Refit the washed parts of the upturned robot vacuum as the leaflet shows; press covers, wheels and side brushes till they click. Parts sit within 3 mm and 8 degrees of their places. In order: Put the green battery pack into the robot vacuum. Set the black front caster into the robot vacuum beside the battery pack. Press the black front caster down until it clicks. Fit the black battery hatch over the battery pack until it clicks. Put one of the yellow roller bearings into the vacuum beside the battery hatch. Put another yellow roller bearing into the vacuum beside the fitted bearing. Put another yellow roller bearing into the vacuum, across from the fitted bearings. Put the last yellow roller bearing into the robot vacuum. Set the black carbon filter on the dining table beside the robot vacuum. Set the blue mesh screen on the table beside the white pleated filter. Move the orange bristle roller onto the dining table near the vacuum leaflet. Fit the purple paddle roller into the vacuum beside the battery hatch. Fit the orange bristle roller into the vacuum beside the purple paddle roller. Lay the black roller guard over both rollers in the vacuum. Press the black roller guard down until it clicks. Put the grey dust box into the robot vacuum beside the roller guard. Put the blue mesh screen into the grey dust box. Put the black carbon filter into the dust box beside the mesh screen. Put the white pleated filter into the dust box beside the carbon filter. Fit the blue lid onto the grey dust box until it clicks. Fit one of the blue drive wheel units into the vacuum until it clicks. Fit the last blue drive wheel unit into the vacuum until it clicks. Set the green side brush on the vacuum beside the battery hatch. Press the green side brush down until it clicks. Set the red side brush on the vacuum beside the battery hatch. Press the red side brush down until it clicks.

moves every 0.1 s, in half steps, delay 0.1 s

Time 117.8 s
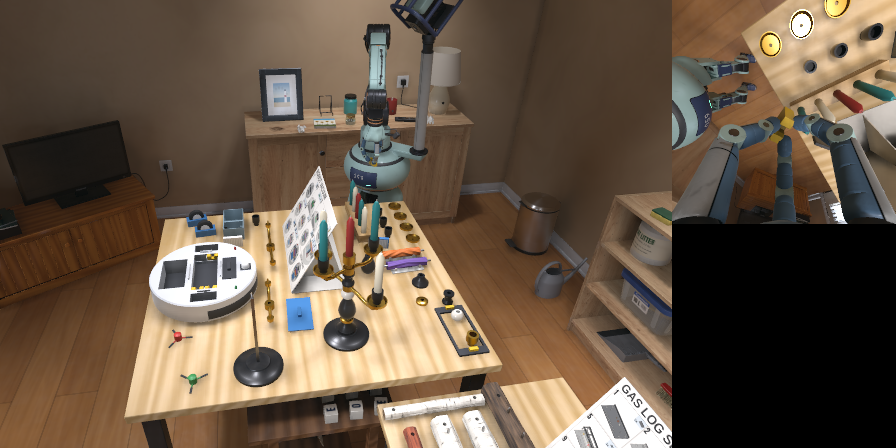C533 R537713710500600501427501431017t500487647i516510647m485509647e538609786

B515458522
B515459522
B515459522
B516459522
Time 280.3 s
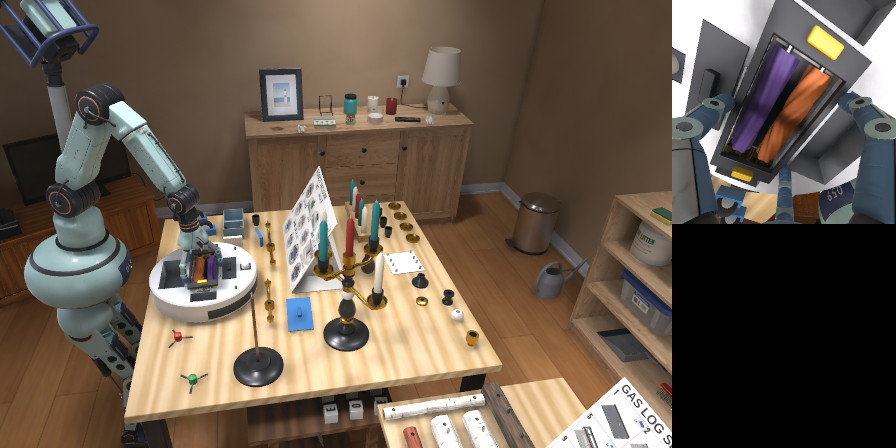C533 R392747570506600501402506483128t500432647i563538646m437538646e335619588

hold
hold
hold
R500504500501500498500
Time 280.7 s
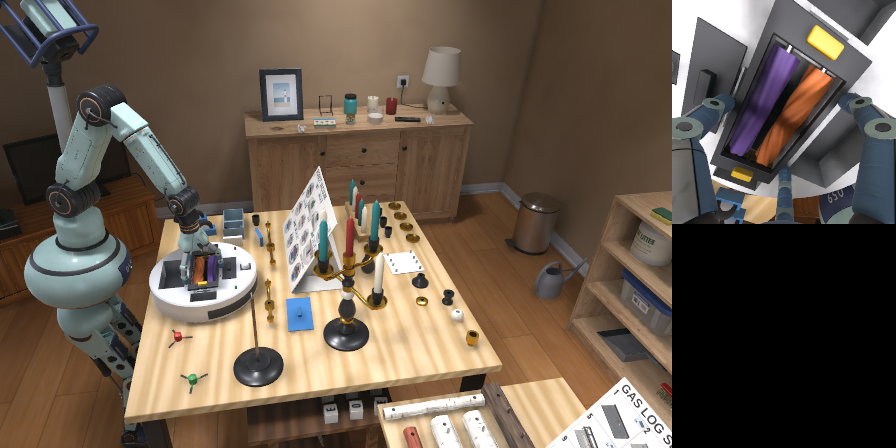C533 R392748570506600501402506483128t500432647i563538646m437538646e335620588

R501506498502498497500
hold
Rt500499500
R500504500501500498500
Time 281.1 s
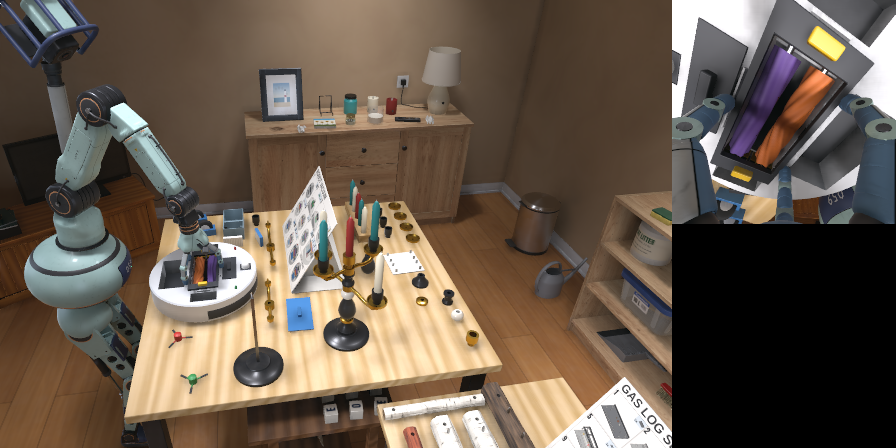C533 R392748570507600501402507483128t500432647i562539646m436538646e335620588

Rt500501500
Rt500496500i500500501m500500501
Rt500497500i498499502m502499502
Rt500500501i496499503m504499503
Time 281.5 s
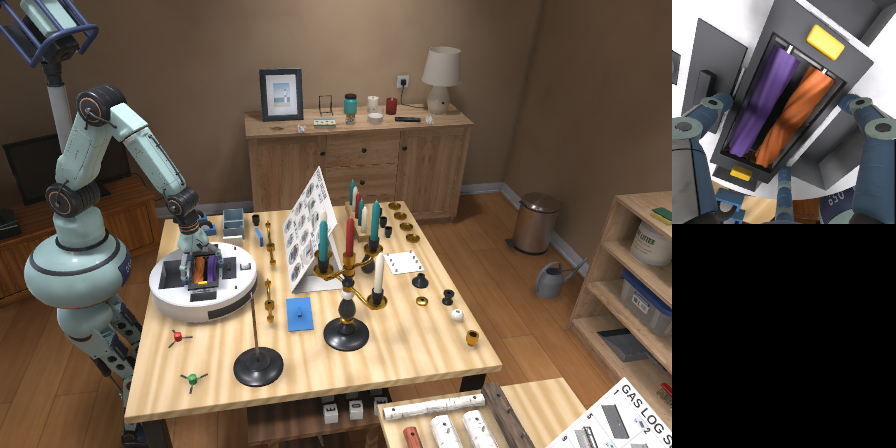C533 R392748570507600501402507483130t500428646i562539646m436538647e335620588

Rt500498500
Rt500499500i497499502m502500502
Ri500500501m499502500
hold
Ri507503498m494503497
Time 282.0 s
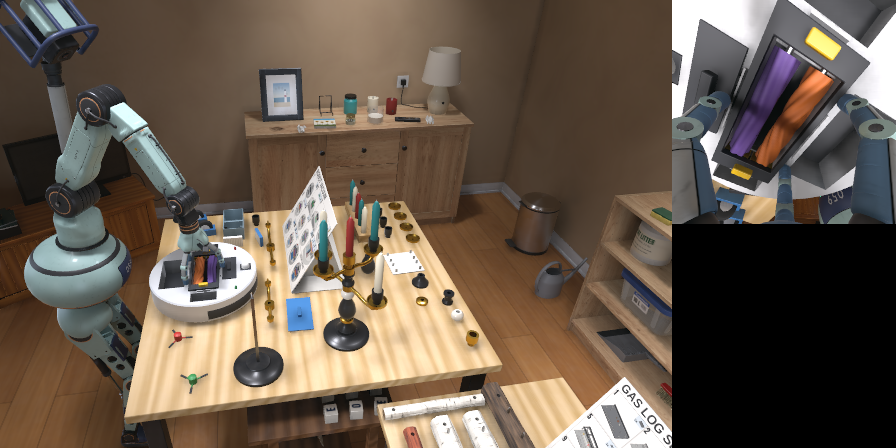C533 R392748570507600501402507483131t500427647i561539648m436539648e335620588

Ri510505496m492503496
Ri511505496m491503496
R500504500i510505496m497501499
Ri506503498m501500501
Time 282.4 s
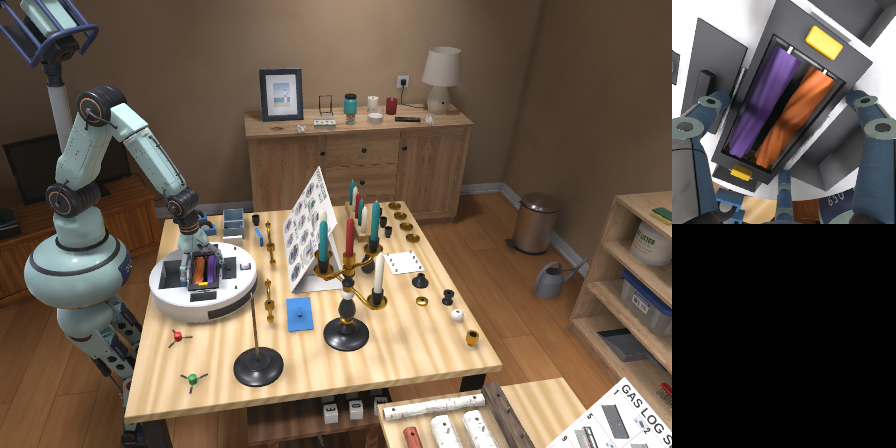C533 R392749570508600502402508483142t500427647i571544644m428542645e335620588

Ri501500500m503499502
Rt500505500i490492503m508494502
R500492500500500503500t500509500i485489503m513492501
R500484500499500504500i486490502
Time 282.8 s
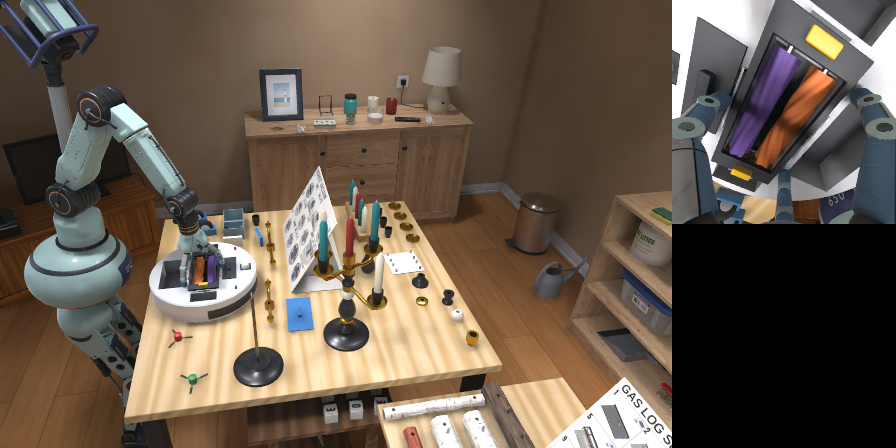C533 R392748570507600502402507483131t500431647i567539646m435538647e335620588

R502480501498498506500t500505500i488492501
R504480501498498506500t500503500i489493500m496501500
R503492500498500506500t500503500i495497500m494503500
R500506500498500506500t500504500i495497500
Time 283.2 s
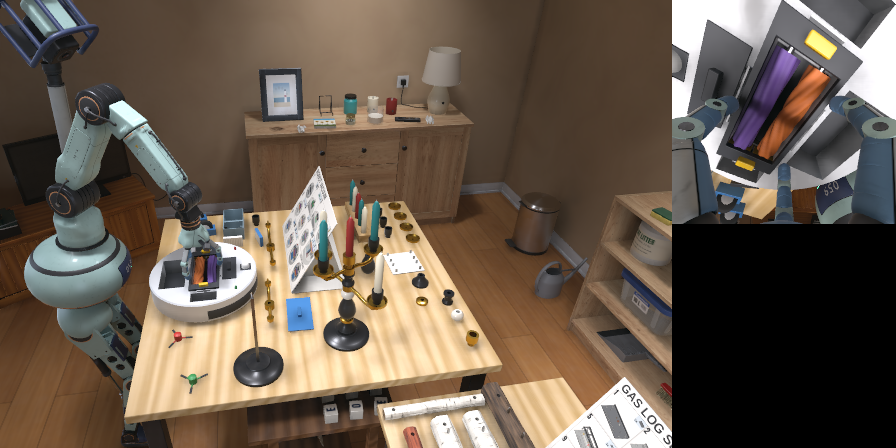C533 R392745570503600500402503482115t500437647i553531646m437536646e334619589

Rt500506500i496498500
Rt500509501i480489499m521488502
Rt500499500i498499500m505497500
Rt500498499m509495499
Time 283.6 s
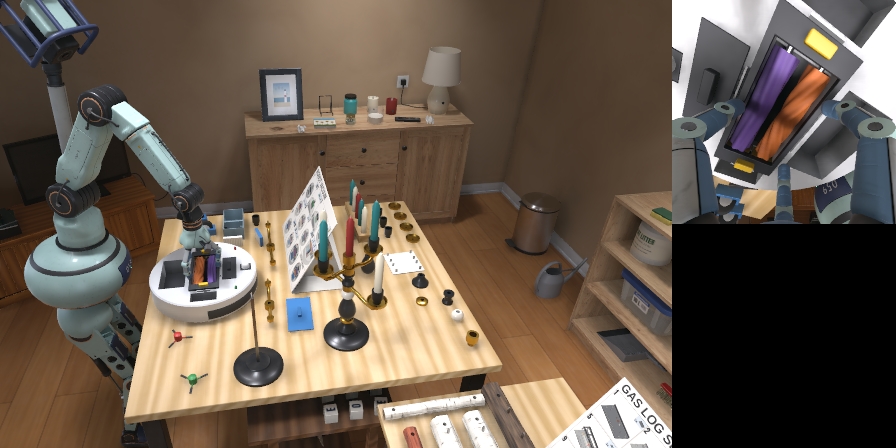C533 R392746570501600500402501482094t500444647i542524646m447531648e335620589

Rt500497499
hold
Rt500501500i498498500m504498500
Rt500502500i501500500m503498500
hold
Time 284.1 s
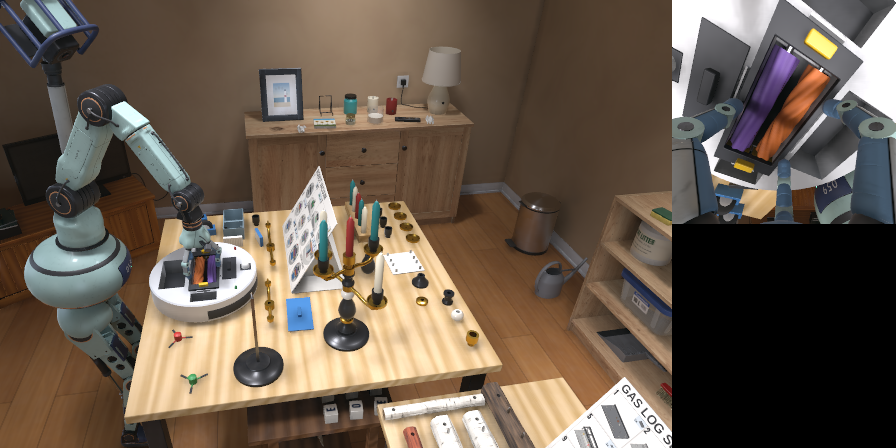C533 R392746570501600500402501482098t500442646i548528646m450529646e335620589

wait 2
R500502500
R500508500
R500516500
R500520500
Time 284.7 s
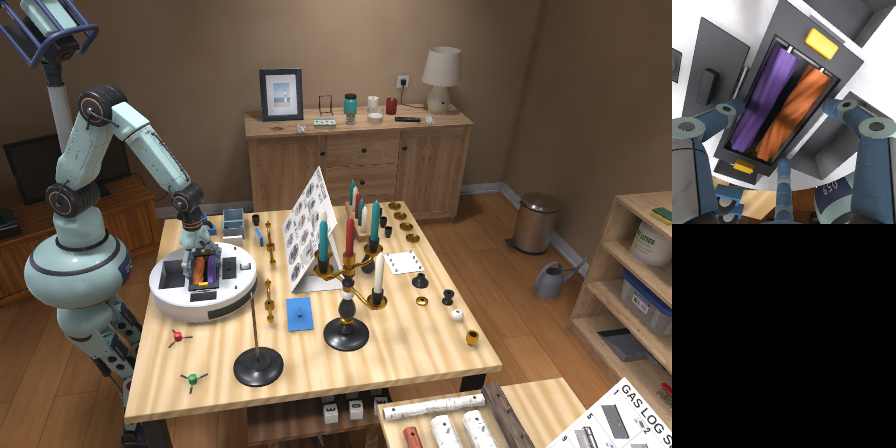C533 R392747570501600500402501482098t500443646i549528646m450529646e336620589

R500526500
R500530500i500500501m500500501
R500534500
R499536502i500500502m501499502
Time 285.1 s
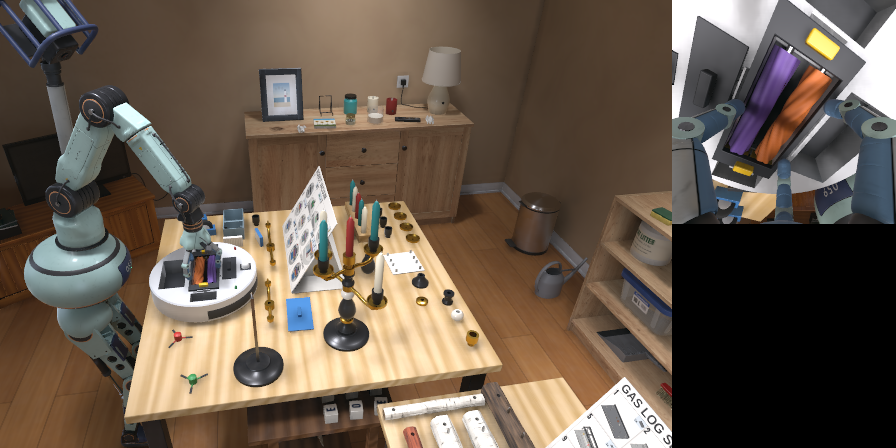C533 R392747570501600499402501482099t500443646i550529645m450529645e337621589

Rt500499501m501499503
hold
Ri500500503
R500532500t500505501i493496502m507496502
R500508500t500511500i488493501m512493501
